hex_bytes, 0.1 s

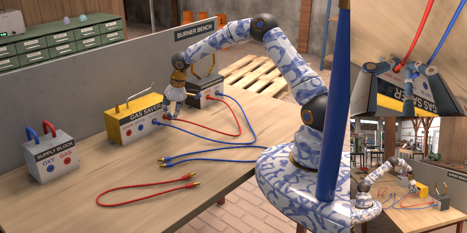R -55 664 1361, -20 97 15, -62 -1 -79, 16, tips 0 -30 146, 8 4 147, -7 4 147. Base. Camera 743, -3 44 90, 100 6 0

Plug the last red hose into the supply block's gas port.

80281173A800800800E49800800800800800800800800800800800800
